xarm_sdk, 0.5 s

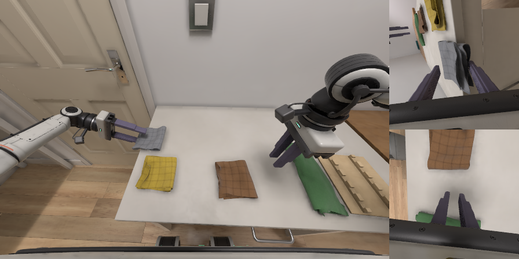R 349 -253 902, 0 0 -100, 100 -3 0, 22. L 507 232 816, -3 -91 -42, 1 42 -91, 70. Base. Head 0 48. Camera 149 0 1261, 67 0 -74, 0 -100 0
right.set_servo_cartesian([348.8, -253.4, 901.6, 179.8, -0.1, 88.3])
right.set_gripper_position(149)
left.set_servo_cartesian([506.8, 232.3, 816.3, -115.1, 0.0, 178.2])
left.set_gripper_position(465)
base.move(0.0, 0.0, 0.0)
head.move(0.1, 48.1)

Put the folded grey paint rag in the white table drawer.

left.set_servo_cartesian([507.8, 237.4, 832.9, -115.1, 0.0, 178.2])
